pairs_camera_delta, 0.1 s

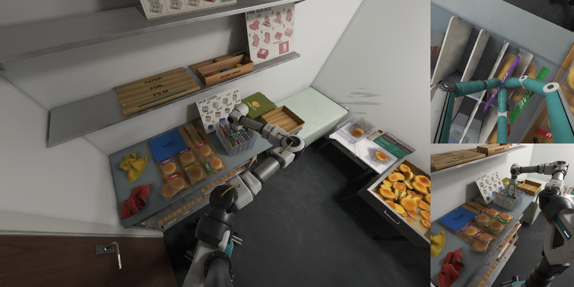R 157 -40 1128, 0 55 83, -93 31 -20, 5, tips 0 -9 199, 7 4 199, -8 5 199. Base. Head -68 56. Camera 1054, 0 -55 -84

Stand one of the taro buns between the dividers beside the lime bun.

position x=+0 y=-4 z=-6 grip=-4 thumb thumb_x=+0 thumb_y=+2 thumb_z=-1 index index_x=-2 index_y=-1 index_z=-1 middle middle_x=+1 middle_y=-1 middle_z=-1 | base forward=+0 left=+0 turn_left=+0.0 | head pan=+0.1 tilt=+0.0
